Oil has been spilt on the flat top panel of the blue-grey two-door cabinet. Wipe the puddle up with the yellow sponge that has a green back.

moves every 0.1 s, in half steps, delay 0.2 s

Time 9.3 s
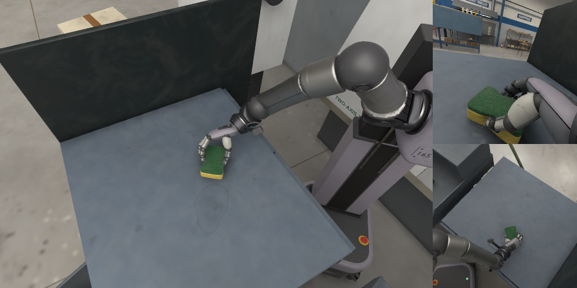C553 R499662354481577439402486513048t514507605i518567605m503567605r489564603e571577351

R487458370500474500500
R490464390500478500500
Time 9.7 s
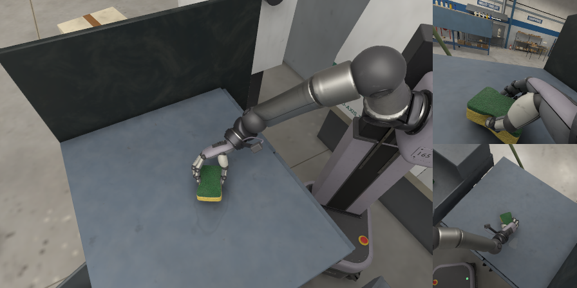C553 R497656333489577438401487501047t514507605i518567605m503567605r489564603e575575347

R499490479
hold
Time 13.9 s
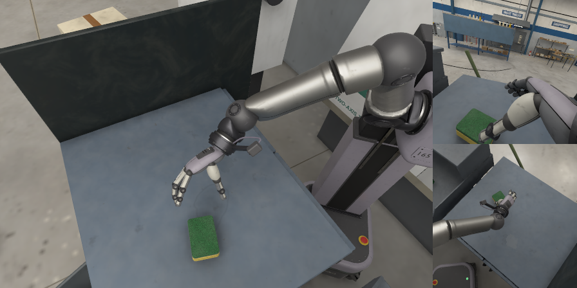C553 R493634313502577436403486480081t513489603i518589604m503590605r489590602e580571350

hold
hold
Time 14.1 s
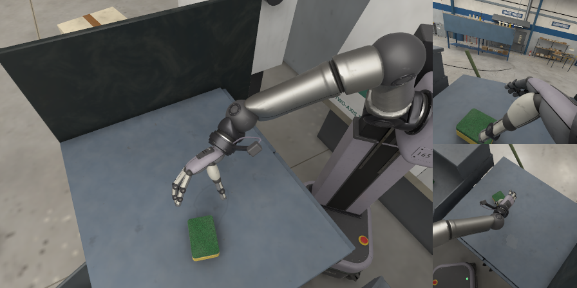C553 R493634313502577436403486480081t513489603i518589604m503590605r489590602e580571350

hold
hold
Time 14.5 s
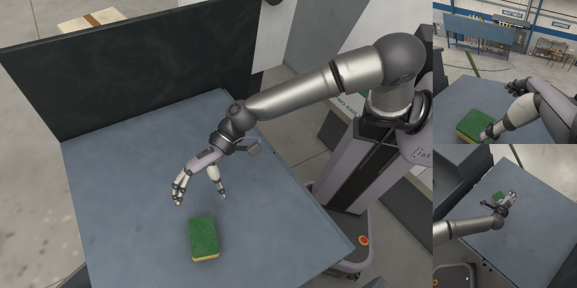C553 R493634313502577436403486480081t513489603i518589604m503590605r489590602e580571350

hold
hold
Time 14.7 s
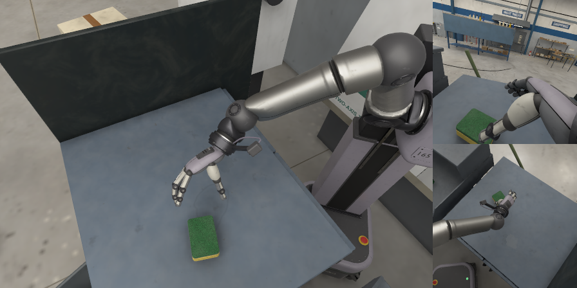C553 R493634313502577436403486480081t513489603i518589604m503590605r489590602e580571350

hold
hold
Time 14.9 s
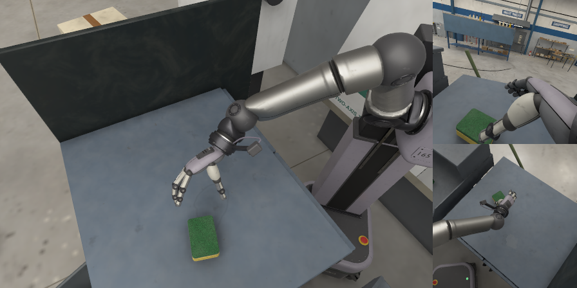C553 R493634313502577436403486480081t513489603i518589604m503590605r489590602e580571350

hold
hold
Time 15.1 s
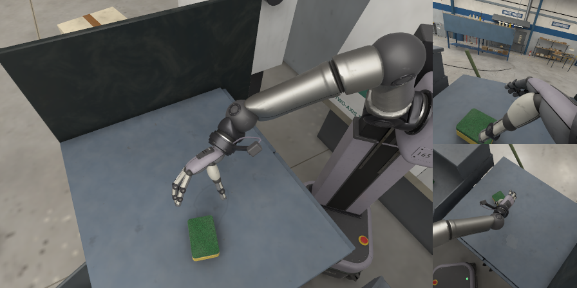C553 R493634313502577436403486480081t513489603i518589604m503590605r489590602e580571350

done
